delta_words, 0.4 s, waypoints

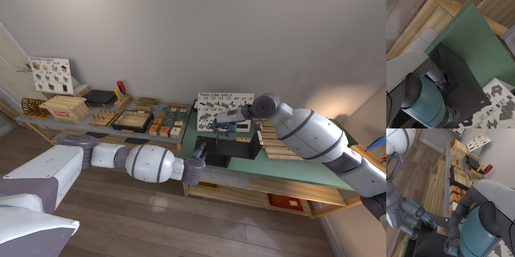R 137 485 447, -11 99 5, -90 -12 42, 0, tips 24 51 130, 29 65 132, 9 55 80. L 63 618 465, 40 0 92, 0 -100 0, 8, tips 22 -41 153, 31 -69 155, 5 -70 154. Base. Camera 758, 0 70 71, 100 0 0

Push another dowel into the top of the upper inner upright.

R down 26 tipaway 0t501505498i501495499m500500505 L away 1 tipaway 0 close 8t503459481i498527487m501513494 B500500500
